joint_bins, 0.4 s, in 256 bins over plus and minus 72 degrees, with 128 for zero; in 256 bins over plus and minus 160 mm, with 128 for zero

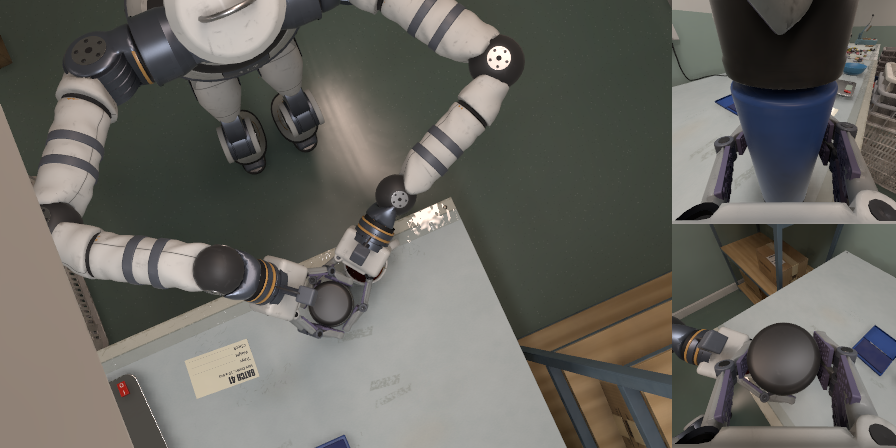R joints 135 34 90 91 100 57 11, 549 -24 238, 46 54 -70, 77 -64 0, 71. L joints -65 143 -102 105 18 13 73, 551 -38 130, 56 -78 -27, -81 -58 0, 71. Torso joints 370. Camera 563 -15 1378, -11 4 -99, 40 92 -1

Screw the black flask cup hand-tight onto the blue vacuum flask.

142 115 113 139 95 142 208 130 127 128 128 128 128 128 128 131 129
